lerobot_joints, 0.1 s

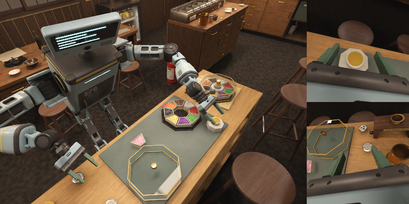R joints 142 79 -119 125 -126 40 49, 554 -335 168, 79 22 -58, 27 -96 -1, 68. L joints 121 44 -114 75 -140 29 73, 771 347 96, 85 0 -52, 1 -100 1, 91. Torso joints 401. Base. Camera 990 -374 855, -52 51 -68, 72 69 -4
{"right_j1.pos": 142.4, "right_j2.pos": 79.0, "right_j3.pos": -118.5, "right_j4.pos": 124.8, "right_j5.pos": -126.4, "right_j6.pos": 39.6, "right_j7.pos": 49.1, "right_grip.pos": 62, "left_j1.pos": 121.5, "left_j2.pos": 43.8, "left_j3.pos": -113.5, "left_j4.pos": 75.0, "left_j5.pos": -140.3, "left_j6.pos": 29.1, "left_j7.pos": 72.6, "left_grip.pos": 82, "t1.pos": 400.8, "forward.pos": 0.0, "left.pos": 0.0, "turn_left.pos": 0.0}

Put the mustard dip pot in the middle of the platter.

{"right_j1.pos": 142.4, "right_j2.pos": 79.0, "right_j3.pos": -118.5, "right_j4.pos": 124.8, "right_j5.pos": -126.4, "right_j6.pos": 39.6, "right_j7.pos": 49.1, "right_grip.pos": 62, "left_j1.pos": 119.5, "left_j2.pos": 43.4, "left_j3.pos": -112.8, "left_j4.pos": 74.0, "left_j5.pos": -141.8, "left_j6.pos": 28.8, "left_j7.pos": 73.2, "left_grip.pos": 82, "t1.pos": 400.8, "forward.pos": 0.0, "left.pos": 0.1, "turn_left.pos": 0.0}
